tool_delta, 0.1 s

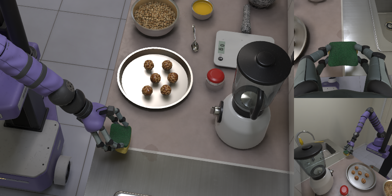R -64 1292 709, 62 78 -10, -16 0 -99, 58, tips 19 -37 147, 18 37 147, -18 41 147, -18 -42 147. Camera 2213, 2 84 55, 100 -2 0

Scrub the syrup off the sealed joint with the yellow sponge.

R508500474500502500485t500503499i500497500m500493500r500506500
